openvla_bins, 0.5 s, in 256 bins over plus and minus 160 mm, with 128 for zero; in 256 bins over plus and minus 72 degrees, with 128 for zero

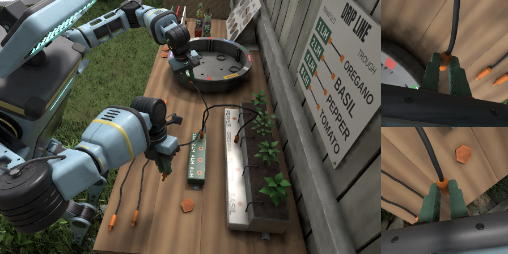R -77 127 761, 14 81 57, 85 19 -49, 14. L -2 -191 1069, 21 66 72, -92 39 -9, 14. Base. Camera 771, 2 -71 -71

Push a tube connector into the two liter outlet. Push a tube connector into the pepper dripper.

160 84 140 168 170 126 1 179 128 89 83 125 90 1 128 128 128
